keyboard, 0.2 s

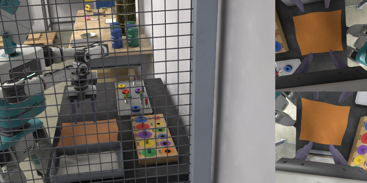R -283 782 1492, 0 100 0, 100 0 9, 76. L -299 782 1676, 0 100 0, -100 0 -10, 76. Base. Camera 1756, -2 40 92, 100 5 0

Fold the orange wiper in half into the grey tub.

R> f14 x3 L> f14 w1 x3
